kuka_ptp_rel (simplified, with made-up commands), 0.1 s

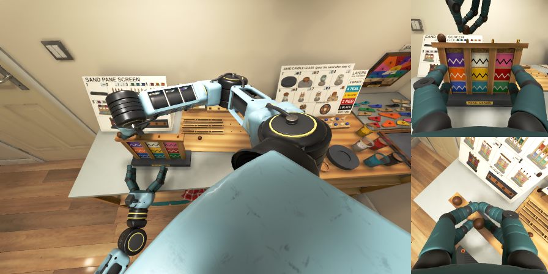R joints 67 39 -70 120 -139 95 -15, 513 -116 259, 58 -4 -81, -7 -100 0, 0, tips 18 -7 130, 19 5 131, -19 15 130, -19 -18 131. L joints 20 37 -80 106 77 32 43, 398 -54 149, 65 -75 9, -75 -66 0, 110, tips 19 63 131, 19 -63 131, -19 -63 131, -19 63 131. Torso joints 771. Base. Head -49 55. Camera 101 -54 660, 37 -43 -82, -75 -66 0

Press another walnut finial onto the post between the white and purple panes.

R: PTP_REL {A1 -0.18, A2 0.33, A3 -0.20, A4 0.27, A5 -0.31, A6 -0.29, A7 -0.17}
L: GRIP(109.6)
